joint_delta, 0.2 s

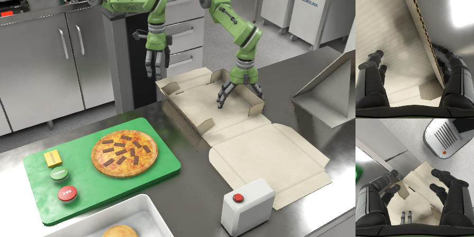R joints -17 -51 75 81 132 128 16, 357 -123 81, 5 -3 -100, -70 71 -6, 69, tips 19 -42 146, 18 43 147, -18 43 147, -18 -43 147. L joints -14 30 13 48 36 -112 -68, 601 76 16, 1 1 -100, 48 88 1, 126, tips 18 74 146, 18 -74 146, -18 -74 147, -18 74 147. Torso joints 828. Base. Camera 1381 -633 780, -67 39 -63, 50 87 0

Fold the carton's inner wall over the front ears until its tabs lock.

R474466462564512434482501t500500500i500501500m500500500r500500500 L494498499496481511503491i500505502m500504502r500498501 B500500500
